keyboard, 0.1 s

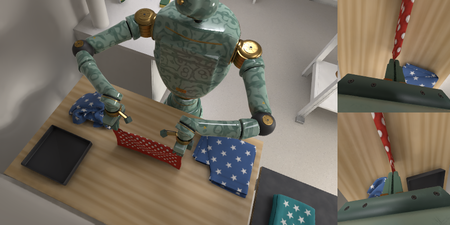R -205 914 443, -6 99 -14, -38 -15 -91, 2. L 94 915 325, -5 99 -13, 38 14 92, 2. Base. Camera 1090, 4 86 50, 100 -5 0

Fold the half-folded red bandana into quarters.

R> d4 f11 w9 z2 L> d4 f11 w9 k1 z3
